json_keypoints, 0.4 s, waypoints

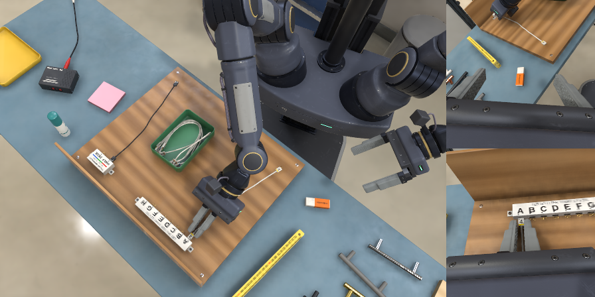R 647 -154 19, 77 -24 -59, -30 -95 0, 10. L 382 144 122, 49 -66 -57, -87 -30 -39, 110. Camera 803 -56 870, -40 -13 -91, -40 92 4
{"right": {"points": [554.6, -125.0, 89.3, 651.9, -139.8, 19.0, 642.8, -168.6, 18.9]}, "left": {"points": [323.9, 223.2, 190.2, 325.9, 124.1, 96.5, 438.9, 163.5, 147.3]}}

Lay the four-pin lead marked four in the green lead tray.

{"right": {"points": [556.8, -127.3, 87.7, 653.5, -143.0, 17.1, 645.3, -169.0, 17.0]}, "left": {"points": [324.3, 222.8, 190.1, 326.3, 123.7, 96.3, 439.3, 163.1, 147.2]}}
